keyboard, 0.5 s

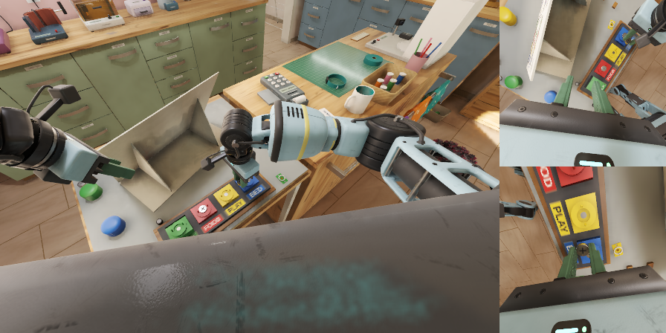R -28 498 309, 0 100 0, -64 0 77, 23. L -268 319 226, 21 91 35, 86 0 -51, 36. Base. Head -9 54. Camera 598, 0 81 59, 100 0 0

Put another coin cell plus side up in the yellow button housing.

R> a43 f13 s20 x8 L> a91 r17 s10 k6 j4
